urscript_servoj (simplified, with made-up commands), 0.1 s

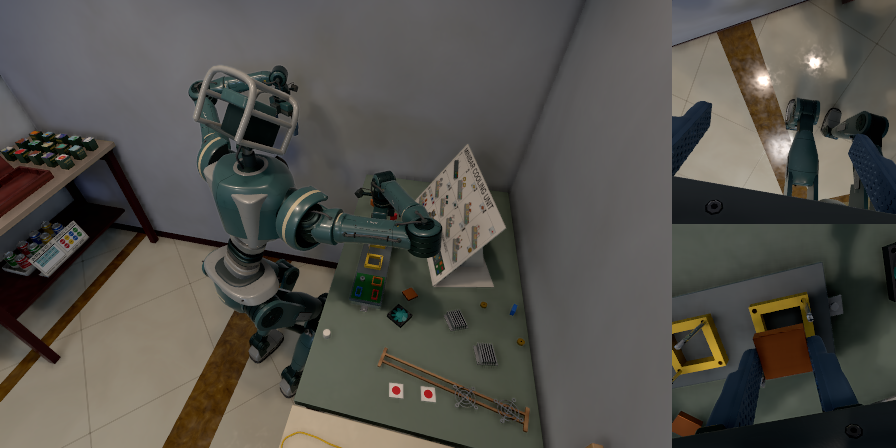R joints 110 68 -113 131 -87 82 -59, 336 -259 102, -1 -1 -100, 86 50 -1, 37. L joints 136 61 -113 110 -64 100 -133, 385 288 280, 0 0 -100, 0 -100 0, 110. Torso joints 298. Base. Camera -417 -802 1011, 51 51 -69, 70 -72 -2
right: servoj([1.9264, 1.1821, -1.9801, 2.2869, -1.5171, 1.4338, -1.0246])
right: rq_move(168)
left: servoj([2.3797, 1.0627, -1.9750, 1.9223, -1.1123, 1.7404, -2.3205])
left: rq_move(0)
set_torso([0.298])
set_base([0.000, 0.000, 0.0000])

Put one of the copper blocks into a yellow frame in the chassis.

right: servoj([1.8874, 1.1737, -2.0385, 2.2865, -1.5901, 1.3683, -1.0126])
right: rq_move(191)
left: servoj([2.3799, 1.0635, -1.9751, 1.9229, -1.1126, 1.7403, -2.3206])
set_base([0.000, 0.000, 0.0001])
